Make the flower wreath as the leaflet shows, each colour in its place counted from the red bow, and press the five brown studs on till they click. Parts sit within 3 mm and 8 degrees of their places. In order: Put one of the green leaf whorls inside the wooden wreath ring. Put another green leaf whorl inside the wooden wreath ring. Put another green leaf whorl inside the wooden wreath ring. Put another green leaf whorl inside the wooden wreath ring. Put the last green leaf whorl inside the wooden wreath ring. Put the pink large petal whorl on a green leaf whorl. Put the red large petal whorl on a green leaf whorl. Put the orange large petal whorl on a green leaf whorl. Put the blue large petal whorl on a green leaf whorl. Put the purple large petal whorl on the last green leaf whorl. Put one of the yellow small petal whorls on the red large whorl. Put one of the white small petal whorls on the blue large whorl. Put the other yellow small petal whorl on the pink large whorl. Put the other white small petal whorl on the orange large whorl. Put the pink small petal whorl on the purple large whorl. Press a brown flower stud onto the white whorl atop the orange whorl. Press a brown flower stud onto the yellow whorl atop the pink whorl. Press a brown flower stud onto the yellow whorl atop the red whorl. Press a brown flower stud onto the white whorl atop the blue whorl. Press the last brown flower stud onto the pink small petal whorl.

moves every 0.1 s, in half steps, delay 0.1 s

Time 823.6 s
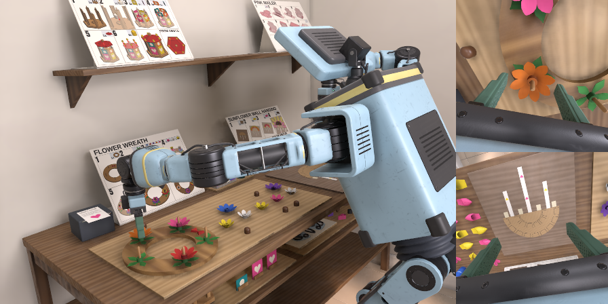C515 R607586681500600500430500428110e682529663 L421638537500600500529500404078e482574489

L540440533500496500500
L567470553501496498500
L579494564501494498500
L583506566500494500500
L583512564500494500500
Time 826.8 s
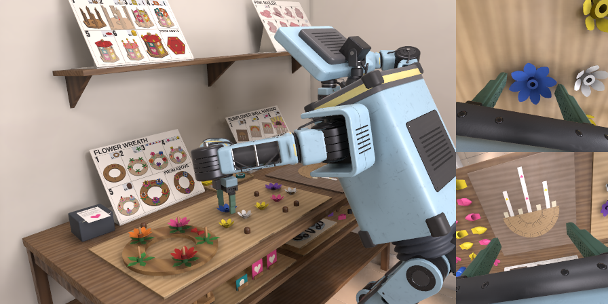C515 R607586681500600500430500428110e682529663 L490649590500600500547500411081e481581514

L500500500500500500475
hold
hold
hold
hold
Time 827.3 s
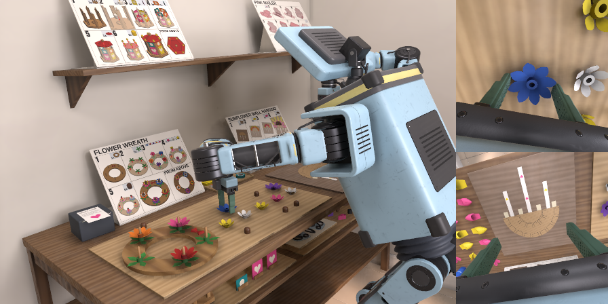C515 R607586681500600500430500428110e682529663 L490649590500600500547500411068e481581514

hold
L494492489500504500500
L488484473500508500500
L479472447500512500500
L471462426500514500500
L464458413501514498500
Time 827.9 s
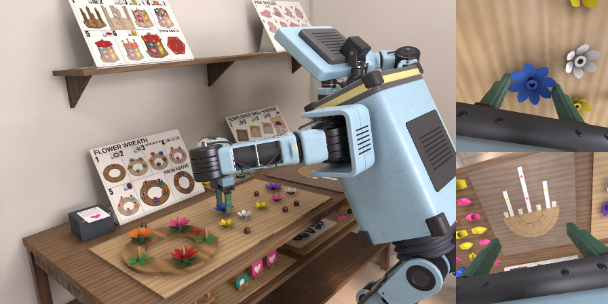C515 R607586681500600500430500428110e682529663 L486643580500600500539500408068e481578503

L462462405501514498500
L463464404500516500500
L461466403499516502500
L463468404498516499500
L464472406498514499500
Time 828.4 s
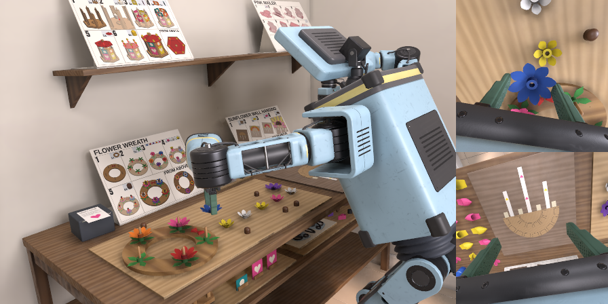C515 R607586681500600500430500428110e682529663 L476634554500600501525501403068e486573477

L469476421500514500500
L475480437500514500500
L483486458498512499500
L489492476498508499500
L494496489
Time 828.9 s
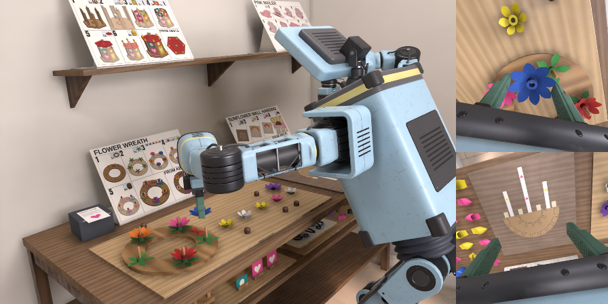C515 R607586681500600500430500428110e682529663 L470629539500600500514500401068e491571464

hold
hold
hold
L506502492
L511502481
L514504471
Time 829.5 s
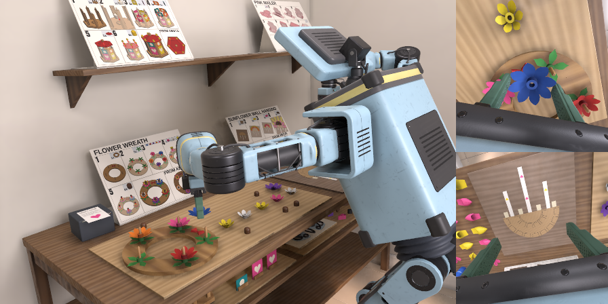C515 R607586681500600500430500428110e682529663 L470629538500600500514500401068e492571464

L516506468
L515508470
L511510474
L507512483
L505510489
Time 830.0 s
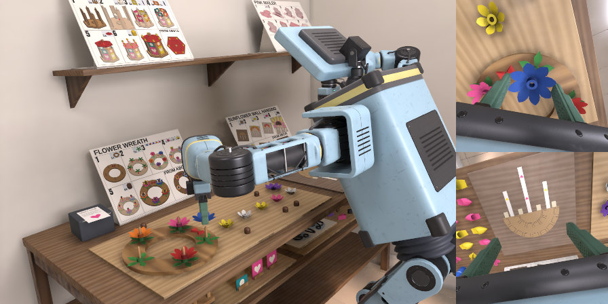C515 R607586681500600500430500428110e682529663 L473631530500600500514500401068e497571456

L502510494
L501510498
L500512500
L500516500
L500524500
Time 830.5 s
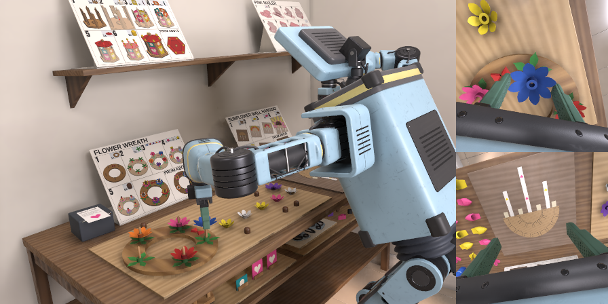C515 R607586681500600500430500428110e682529663 L474634529500600500514500401068e498571455

L500528500
L500528500
L500526500
L500520500
L500514500
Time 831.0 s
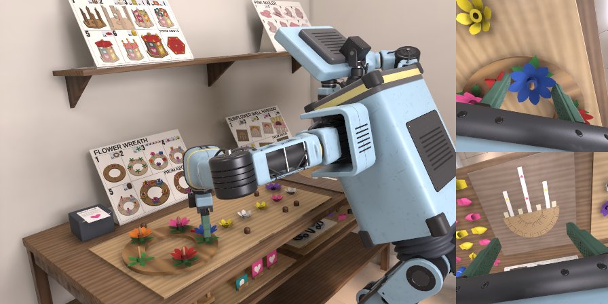C515 R607586681500600500430500428110e682529663 L474641529501600500514500401068e497572456

L500508500
hold
hold
hold
L500500500499500502514
L500500500499500502510
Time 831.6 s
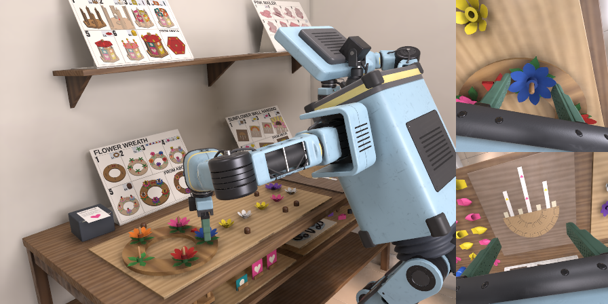C515 R607586681500600500430500428110e682529663 L474643529500600500514500401068e497572456

L500500500500500500500
hold
hold
hold
L500484500
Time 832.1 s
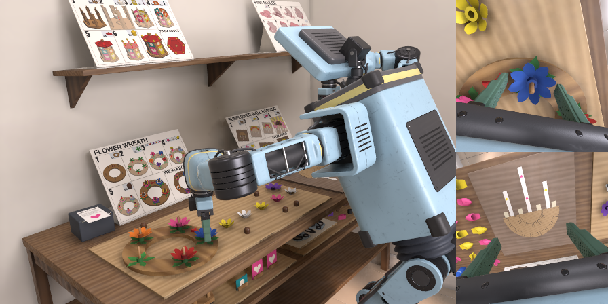C515 R607586681500600500430500428110e682529663 L474643529500600500514500401078e497572456

L502466501
L505438509500502500500
L511424520500504500503
L529442549500504500500
L547472579500506500500e460498559
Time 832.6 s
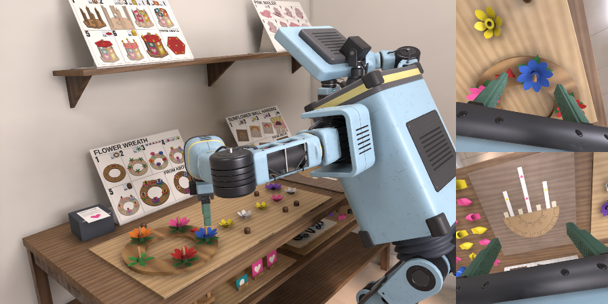C515 R607586681500600500430500428110e682529663 L476629532500600500513500401081e497571456

L553496595500506500500e452494575
L554508597500506500500e454500587
L555514595501506498500e459506591
L555516595501506498500
L555516595500506500500
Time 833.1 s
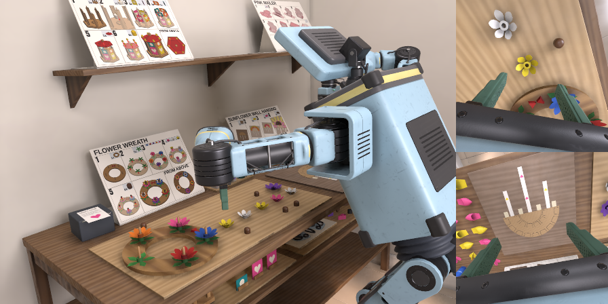C515 R607586681500600500430500428110e682529663 L490629557500600500507500400081e486571476

L557514596500506500500
L557514596501508498500
L555514595503506499500e493504608
L556514594502506501500
L555514595502506501500
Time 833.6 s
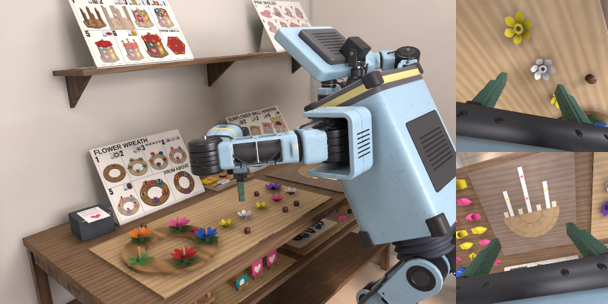C515 R607586681500600500430500428110e682529663 L507634585500600500500500400081e480574512

L555514595500506500500
L555514595500506500500
L556514594500506500500
L556514594502508501500
L556514594502508501500
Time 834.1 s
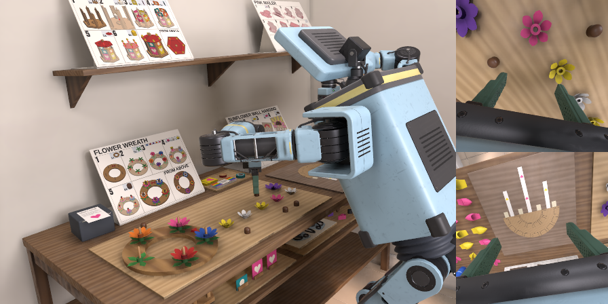C515 R607586681500600500430500428110e682529663 L522637610500600499494499400081e488578541

L555514595503506499500
L554516593503506499500
L551516589502506501500
L544516575500506500500
L533516560500506500500
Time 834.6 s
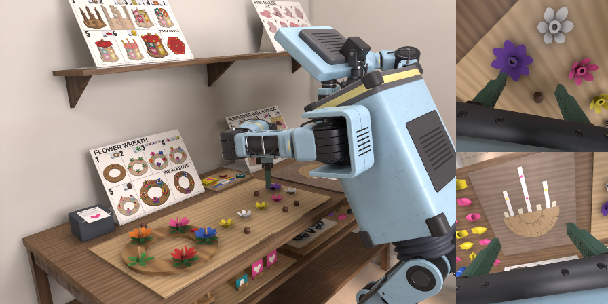C515 R607586681500600500430500428110e682529663 L536642634500600499489499401081e504581564

L522512540502504501500
L514508523502504501500
L504504511
L501502503
hold
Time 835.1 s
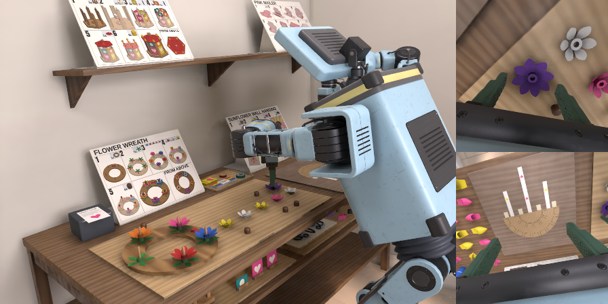C515 R607586681500600500430500428110e682529663 L540644640500600500486500401081e509582569

L500500500
hold
L500506500
L501512498
L501518498
L501522498
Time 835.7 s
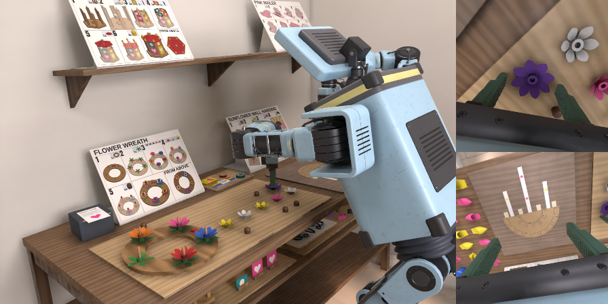C515 R607586681500600500430500428110e682529663 L540646640500600500486500401081e509583569

L500520500
L500512500
L500506500
hold
hold
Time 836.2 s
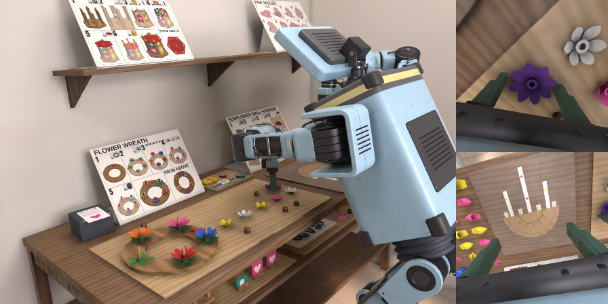C515 R607586681500600500430500428110e682529663 L540649640500600500486500401081e510585569

L500500500500500500475
hold
hold
hold
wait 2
L494490493
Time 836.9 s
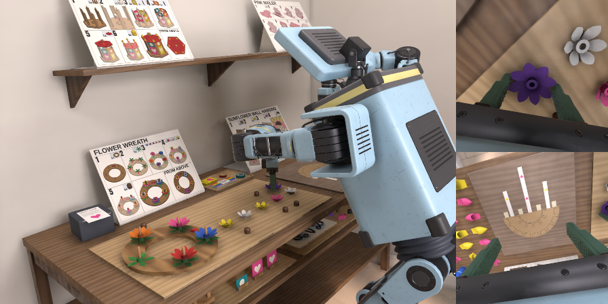C515 R607586681500600500430500428110e682529663 L540649640500600500486500401068e510585569

L484478482
L466464463500498500500
L449458446e444470448
L438462432500498500500e437470434
L432474425
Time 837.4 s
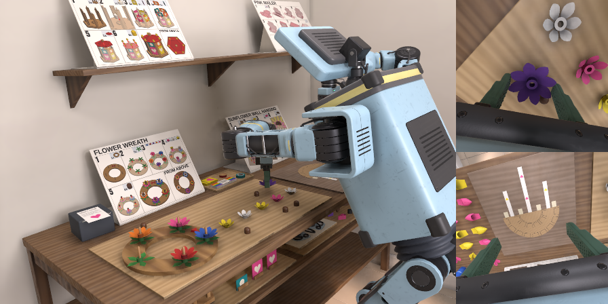C515 R607586681500600500430500428110e682529663 L529640629500600501487501401068e498579558

L429484422498498499500
L427486421498496499500
L427488421
L427490421
L427490421500498500500
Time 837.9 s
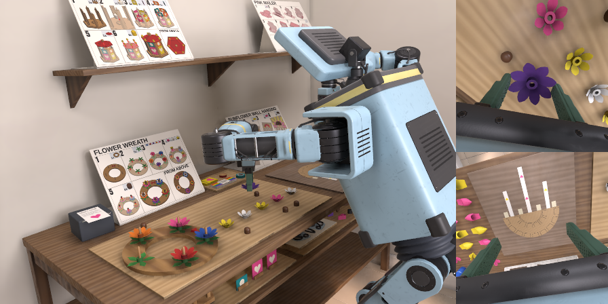C515 R607586681500600500430500428110e682529663 L510637608500600500489500401068e485576534

L427490421
L428490419498498499500
L428490419498498499500
L427490421e492486412
L427490421499498502500e497484416
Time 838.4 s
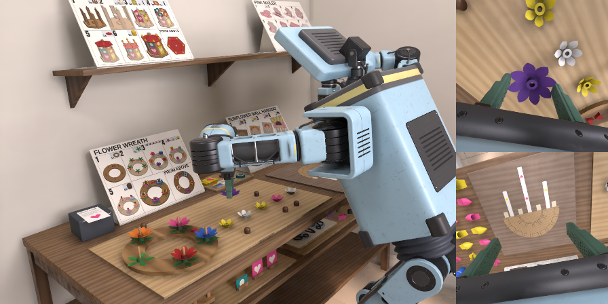C515 R607586681500600500430500428110e682529663 L490634586500600500491500400068e480574509

L427490421499496502500e502486420
L427490421
L425490420500498500500
L425492420
L427492421498498499500
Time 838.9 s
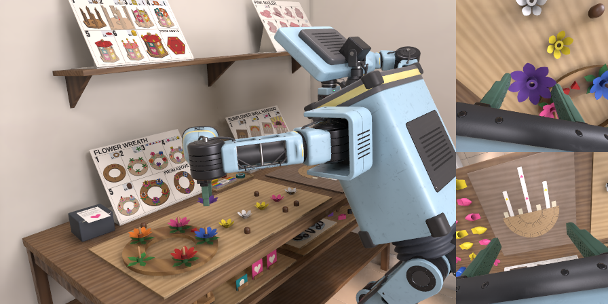C515 R607586681500600500430500428110e682529663 L470631565500600501493501400068e482572488

L427492421498496499500
L428494419
L428496419
L427498421499498502500
L427498421
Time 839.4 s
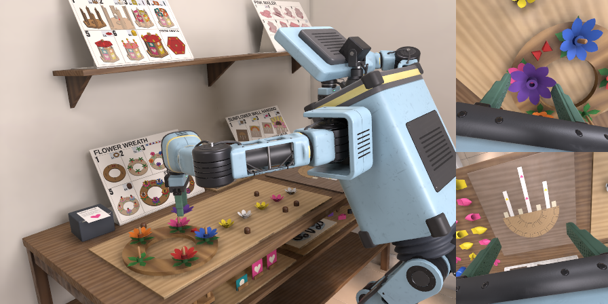C515 R607586681500600500430500428110e682529663 L451630544501600500495500400068e486572475

L428498419499498502500e512492472
L428498419500498500500
L428498424500496500500
L432500425
L443498436499498502500
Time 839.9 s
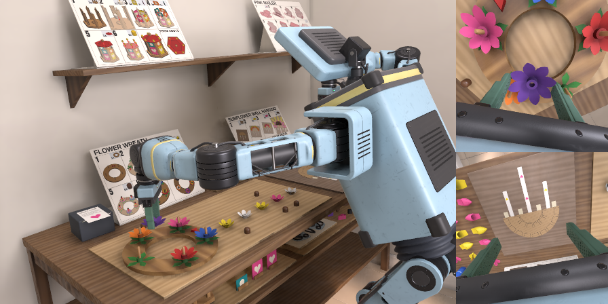C515 R607586681500600500430500428110e682529663 L431629523501600500497500400068e488571470

L454498450
L469498467499498502500
L483500480
L493500491
L497500497
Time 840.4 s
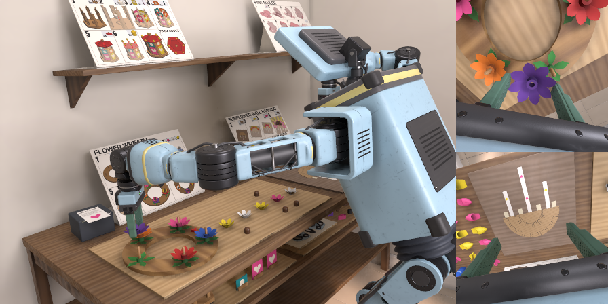C515 R607586681500600500430500428110e682529663 L424629514500600500498500400068e488571471

hold
hold
L503500493
L506502481
L509504469
L511506465
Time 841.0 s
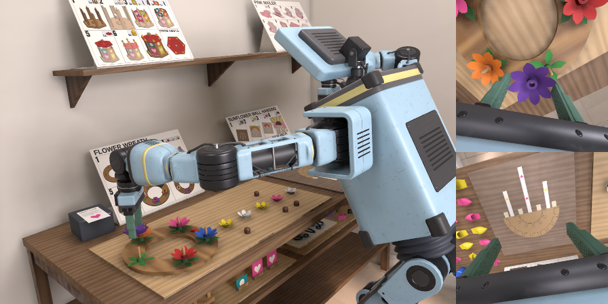C515 R607586681500600500430500428110e682529663 L424629512500600500498500400068e489571469

L509508469
L508510475
L505512483
L503512488
L502510494
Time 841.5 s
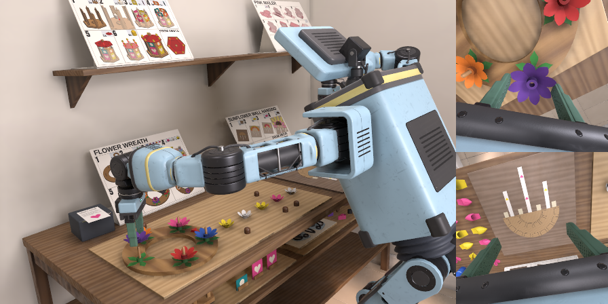C515 R607586681500600500430500428110e682529663 L427632505500600500498500400068e492572463

L501510498
L500512500
L500516500
L500522500
L500528500
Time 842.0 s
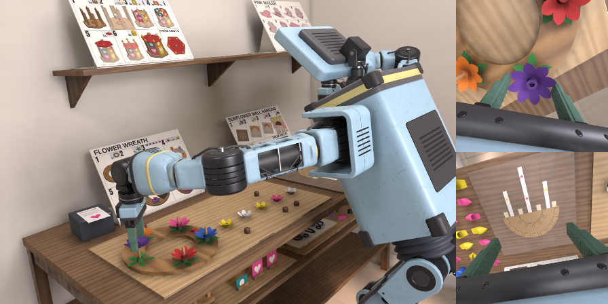C515 R607586681500600500430500428110e682529663 L427636504500600500498500400068e492572463

L500528500
L500526500
L500520500
L500514500
L500508500
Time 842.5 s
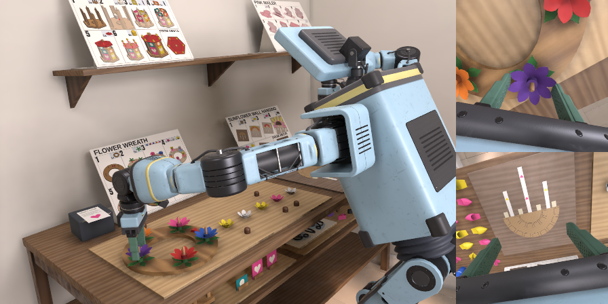C515 R607586681500600500430500428110e682529663 L427642504500600500498500400068e492574464

hold
hold
L500500500500500500514
L500500500500500500510
hold
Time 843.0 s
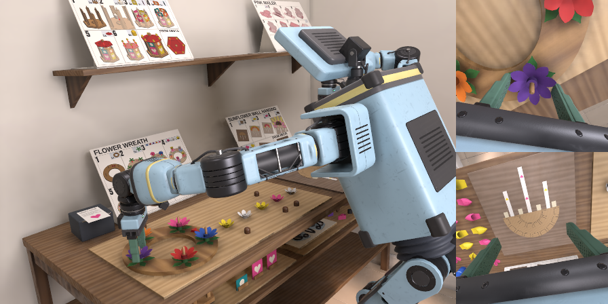C515 R607586681500600500430500428110e682529663 L427643504500600500498500400075e492574464

hold
hold
hold
L500486500
L500470500
L503444503
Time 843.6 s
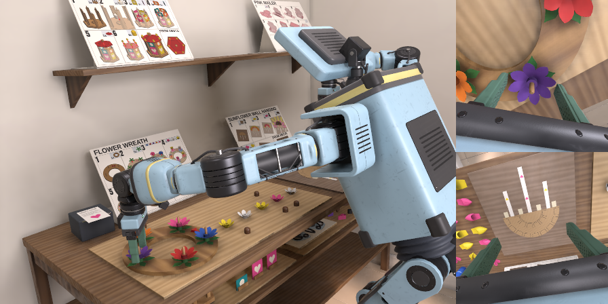C515 R607586681500600500430500428110e682529663 L427641504500600500498500400078e492573463

L513430510500498500481
L537440531
L560464554500498500500
L573488564
L578502566501498498500
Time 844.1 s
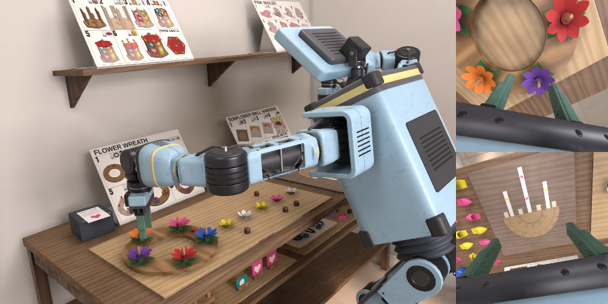C515 R607586681500600500430500428110e682529663 L436627512499600500500500400059e494571460

L580510567
L577510568501498498500e493496506
L577510568501496498500
L579508569
L580510567
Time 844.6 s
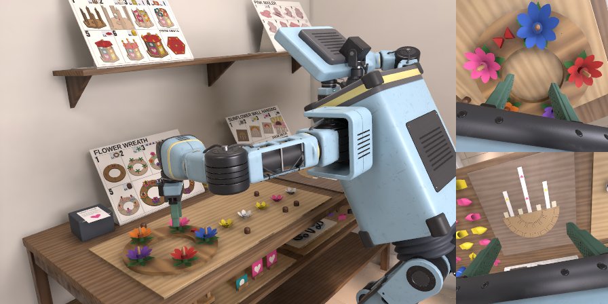C515 R607586681500600500430500428110e682529663 L457629530500600500502500400059e493571462

L577510568500498500500
L577514568
L576520565501498498500e477504543
L570532560501498498500e477504549
L561540555500498500500
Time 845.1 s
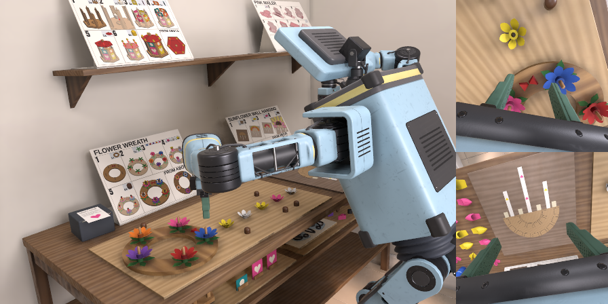C515 R607586681500600500430500428110e682529663 L476633546500600500504500400059e489572469

L551544544500498500500
L539538532501498498500
L524528519
L515518511
L507508505
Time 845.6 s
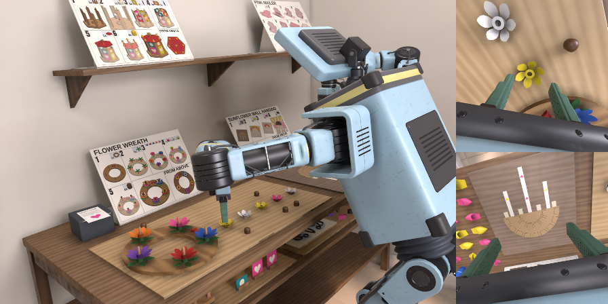C515 R607586681500600500430500428110e682529663 L489643557500600500506500400059e484576480

hold
L500500500500498500500
hold
hold
L499504502
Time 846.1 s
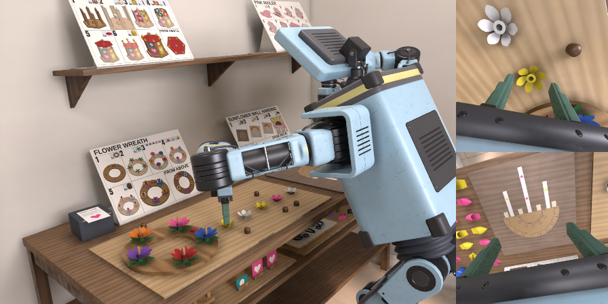C515 R607586681500600500430500428110e682529663 L490644557500600500506500400059e484576481

L499510502
L499518502
L499520502
L499518502
L500512500
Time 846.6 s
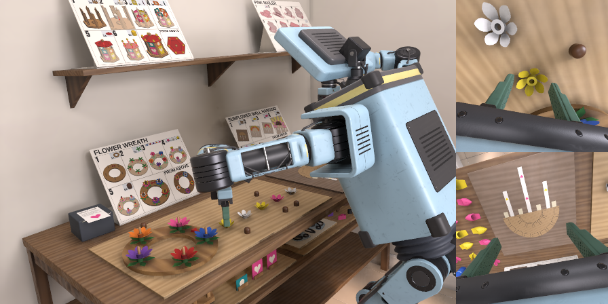C515 R607586681500600500430500428110e682529663 L489647558500600500506500400059e484577482

hold
hold
L500500500500500500476
hold
hold
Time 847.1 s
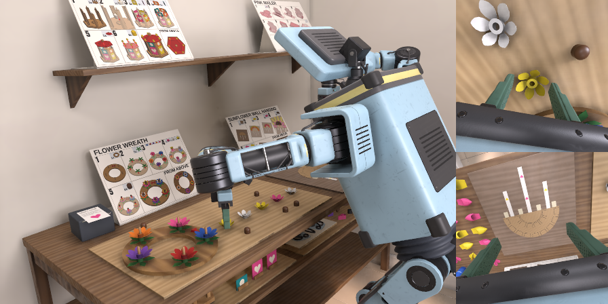C515 R607586681500600500430500428110e682529663 L489649558500600500506500400048e484578482

hold
hold
hold
L497490492500506500500
L490478483500510500500
L479458467500512500500
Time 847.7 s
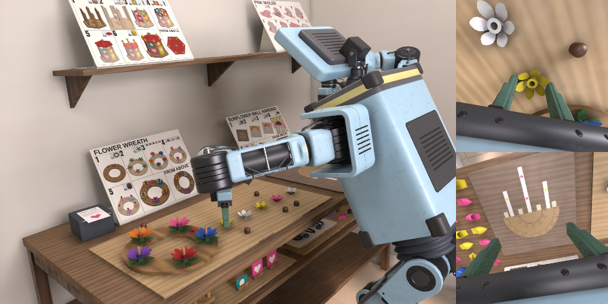C515 R607586681500600500430500428110e682529663 L489646556500600500503500400047e485577479

L471442451500514500500
L463436439500516500500
L458440430500516500500
L453458421500516500500
L448476413500516500500
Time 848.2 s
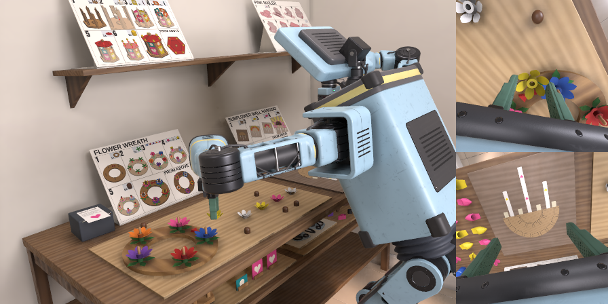C515 R607586681500600500430500428110e682529663 L480632541500600501490501401047e490572466

L447488410498518499500
L447492410497518501500
L448494413499516502500
L451494416500516500500
L458496430500516500500
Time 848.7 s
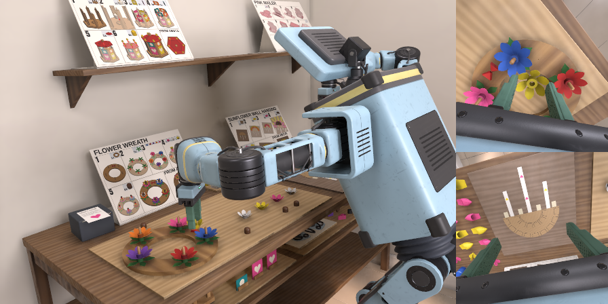C515 R607586681500600500430500428110e682529663 L464629515500600501473501404047e504570448

L467498445499516502500
L477498462499512502500
L486498477498508499500
hold
L499500497
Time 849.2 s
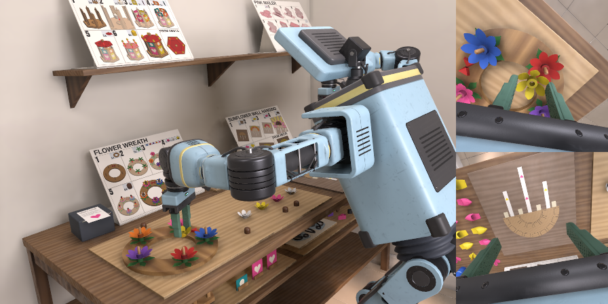C515 R607586681500600500430500428110e682529663 L459629506500600500464500407047e507569445

L500500500
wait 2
L499502491
Re500500500 L502504481e514506488
L502508475
L502510475
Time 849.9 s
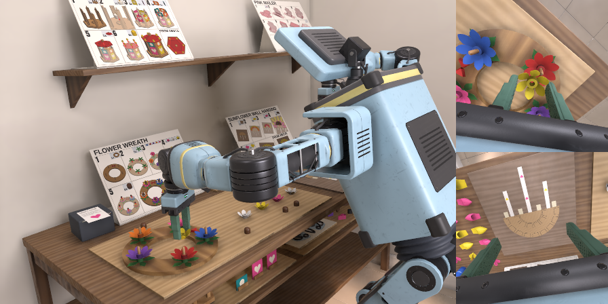C515 R607586681500600500430500428110e682529663 L459630503500600500464500407047e509570444

L501514478
L501512487
L501512494
L500512496
L501512498
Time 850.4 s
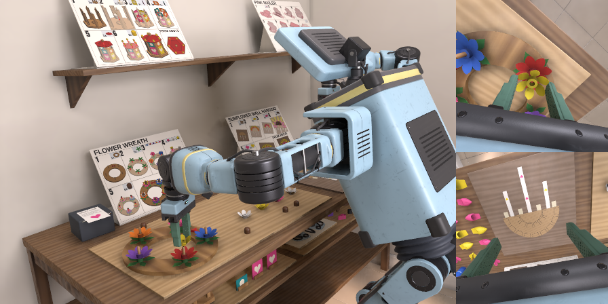C515 R607586681500600500430500428110e682529663 L459633499500600500464500407047e511570442

L500514500
L500522500
L500526500
L500522500
L500516500
